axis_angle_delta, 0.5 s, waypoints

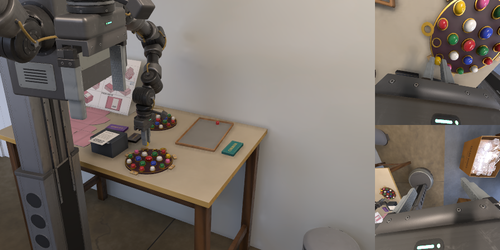R 413 -480 591, 0 0 -100, 0 -100 0, 110. L 104 357 52, 0 0 -100, -10 -99 0, 16. Base. Camera 687 -928 779, -27 87 -42, 96 30 0

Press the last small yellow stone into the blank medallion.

right position: 0.0 0.1 0.0
left position: -0.3 -0.6 -0.2; rotation: 0.61 -0.46 0.65 0.1; gripper: 0.0
base: 0.0 0.0 0.0
